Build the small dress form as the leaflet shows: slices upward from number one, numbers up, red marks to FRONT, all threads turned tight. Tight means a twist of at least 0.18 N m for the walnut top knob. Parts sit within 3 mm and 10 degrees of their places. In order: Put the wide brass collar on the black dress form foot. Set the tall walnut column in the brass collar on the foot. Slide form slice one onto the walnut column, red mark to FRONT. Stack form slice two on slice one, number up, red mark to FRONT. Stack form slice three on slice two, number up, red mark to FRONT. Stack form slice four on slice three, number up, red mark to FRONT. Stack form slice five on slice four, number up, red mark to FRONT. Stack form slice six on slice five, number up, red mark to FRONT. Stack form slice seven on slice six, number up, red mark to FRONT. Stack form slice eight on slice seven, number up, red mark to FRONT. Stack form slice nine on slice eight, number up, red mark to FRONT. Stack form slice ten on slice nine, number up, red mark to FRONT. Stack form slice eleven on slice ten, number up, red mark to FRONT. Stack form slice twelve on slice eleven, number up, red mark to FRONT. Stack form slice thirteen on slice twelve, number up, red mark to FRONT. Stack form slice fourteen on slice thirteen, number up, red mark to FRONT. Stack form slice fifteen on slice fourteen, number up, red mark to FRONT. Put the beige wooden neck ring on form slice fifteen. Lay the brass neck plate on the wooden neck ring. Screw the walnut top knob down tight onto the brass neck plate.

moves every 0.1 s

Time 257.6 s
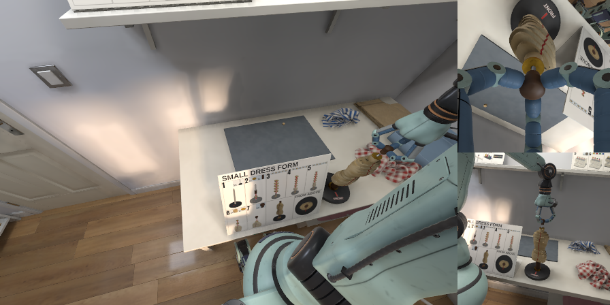C556 R624602319501600501407501463020t500481632i515508632m484508632e560509267

R500505501
hold
R500501500
hold
hold
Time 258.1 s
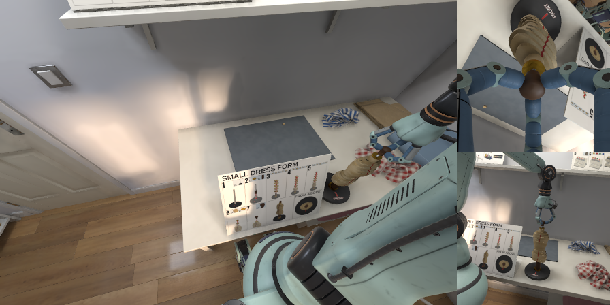C556 R624604319501600501407501463020t500481632i515508632m484508632e561509267

hold
R499501500
R499502500
R499503500
R500504500
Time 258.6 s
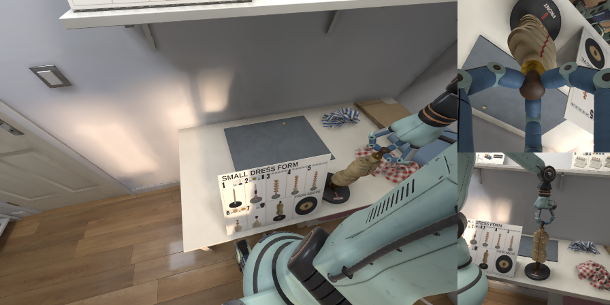C556 R624605319501600501407501463020t500481632i515508632m484508632e561509268

R500504500
R500504500
hold
hold
R500500500
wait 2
